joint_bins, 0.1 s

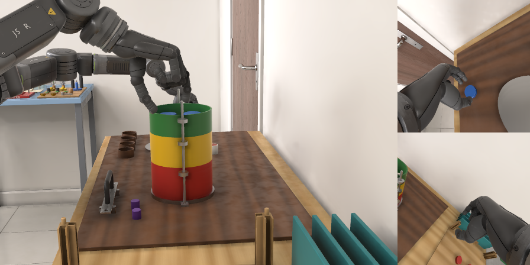R joints 132 69 -91 109 84 -70 33, 522 -302 301, 25 4 -97, 95 17 26, 28, tips 15 17 124, 15 77 126, 7 44 74, -10 40 66, -22 39 59. L joints 110 65 -108 60 92 -50 10, 610 578 71, -1 0 -100, -97 -24 1, 42, tips 15 -18 124, 24 -75 125, 6 -75 125, -10 -40 66, -21 -39 60. Torso joints 190. Base. Camera 494 -1175 456, 9 97 -24, 100 -9 -2

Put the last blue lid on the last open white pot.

128 128 128 128 128 128 128 76 128 128 128 128 128 128 128 128 128 128 128 128 128 128 128 125 127 128 125 130 130 126 112 128 128 128 128 128 128 128 128 128 128 128 128 128 128 128 128 128 128 128
